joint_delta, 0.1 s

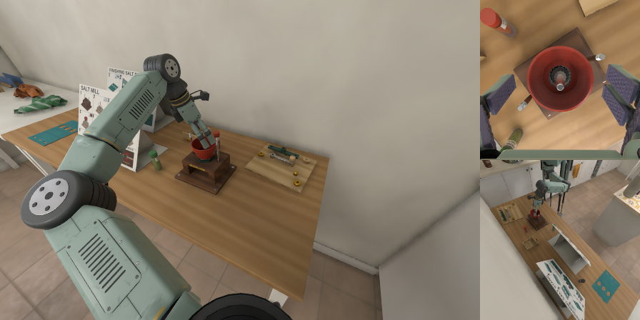R joints -60 97 69 79 75 97 35, 797 139 178, 17 -28 -94, -86 -52 0, 107. Torso joints 615. Base. Camera 241 1 534, 76 0 -64, 1 -100 0

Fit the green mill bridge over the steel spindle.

R523539490479496509470460 B500500500
